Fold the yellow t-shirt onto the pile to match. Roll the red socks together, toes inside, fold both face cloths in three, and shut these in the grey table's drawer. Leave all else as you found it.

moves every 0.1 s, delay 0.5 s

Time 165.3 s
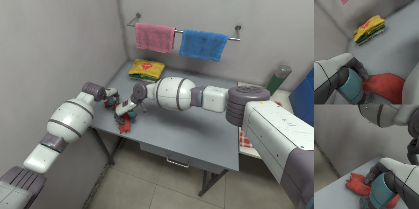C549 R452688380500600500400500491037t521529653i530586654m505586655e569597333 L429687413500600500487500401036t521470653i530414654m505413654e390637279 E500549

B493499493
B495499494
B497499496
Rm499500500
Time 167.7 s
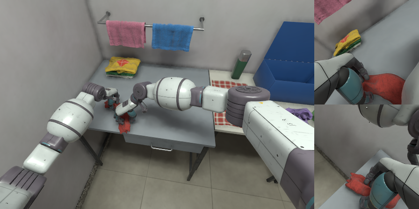C549 R452688380500600500400500491037t521529653i530586654m506587655e569597333 L429687413500600500487500401036t521470653i530414654m506414655e390637279 E500549

B498500497
B496500495
B495499493
Rm501500500 Lm499498500 B493499492
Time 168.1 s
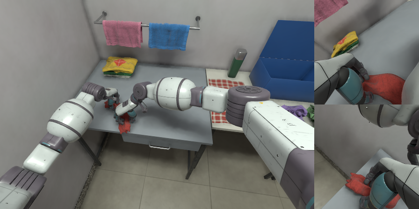C549 R452688380500600500400500491037t521529653i530586654m506587655e570597332 L429687413500600500487500401036t521470653i530414654m506414655e390637279 E500549

B492498490
B490498489
B490498488
B489499487
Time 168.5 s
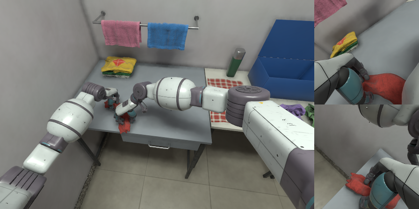C549 R452688380500600500400500491036t521529653i530586654m505586655e570597332 L429687413500600500487500401036t521470653i530414655m506414655e390637278 E500549

B489498486
Lm501499501 B489498486
Li500500499 B490498487
Lm501500501 B490499488
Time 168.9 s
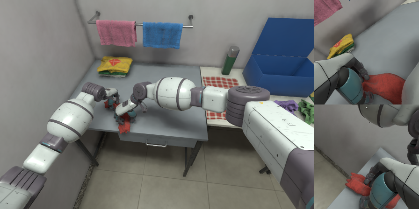C549 R452688380500600500400500491036t521529653i530586654m506586654e569597332 L429687413500600500487500401036t521470653i530414655m505413654e390637278 E500549

B491499489
B492499490
Li500500501 B493498492
Rm500501500 B495499494
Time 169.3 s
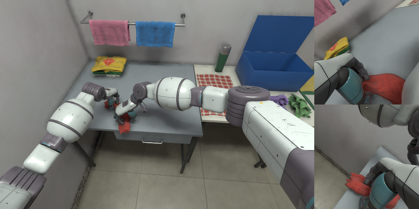C549 R452688380500600500400500491036t521529653i530586654m506586654e569597333 L429687413500600500487500401036t521470653i530414655m506413654e390637279 E500549

B496499496
Lm499499501 B498500497
Rm499500501 B497499496
B493499491
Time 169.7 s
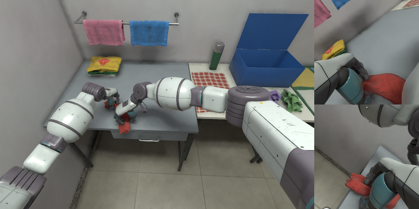C549 R452688380500600500400500491036t521529653i530586654m506586654e569597333 L429687413500600500487500401036t521470653i530414654m506414655e390637279 E500549

B490498487
Lm500498500 B492499490
hold
Rm501500500
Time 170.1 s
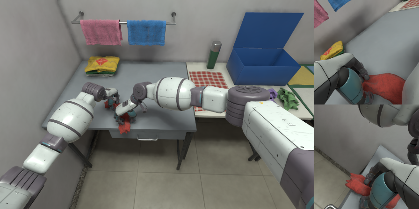C549 R452688380500600500400500491037t521529653i530586654m506587654e570597332 L429687413500600500487500401036t521470653i530414655m506414655e390637279 E500549

Lm501499500
hold
hold
hold
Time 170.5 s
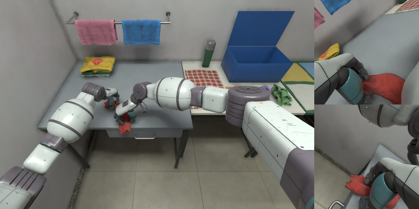C549 R452688381499600500400499491037t521529653i530586654m505587655e569597333 L428687413500600500487500401036t521470653i530414655m505414655e390637280 E500549

hold
Lm500499501
hold
Rm500501500
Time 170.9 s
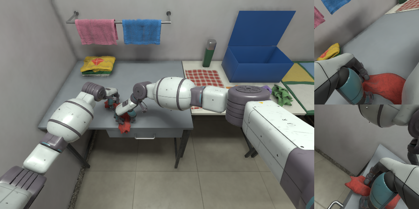C549 R452688380500600500400500491036t521529653i530586654m506585654e570597331 L429687413500600500487500401036t521470653i530414655m506414654e390637278 E500549

R500500500 L500500500
Lm499499501
hold
Rm500501501
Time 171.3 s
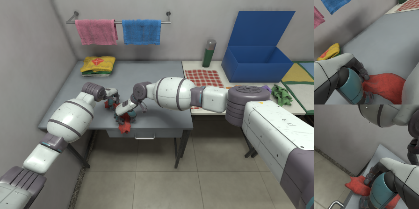C549 R452688380500600500400500491036t521529653i530586654m506586654e570597332 L429687413500600500487500401036t521470653i530414655m506414654e390637278 E500549

Lm500499500
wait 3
Rm499501500
hold
hold
